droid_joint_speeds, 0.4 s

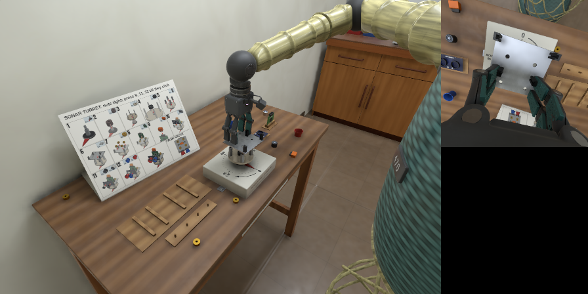R joints 85 73 79 127 79 78 -105, 552 -344 168, 1 0 -100, 33 94 0, 67. Torso joints 839. Base. Camera 334 357 648, 30 -75 -59, -93 -37 0

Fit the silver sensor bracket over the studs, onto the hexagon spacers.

[0.00, 0.00, -0.01, 0.00, -0.01, -0.01, 0.00, 0.49, 0.000, 0.000, 0.000, 0.000]
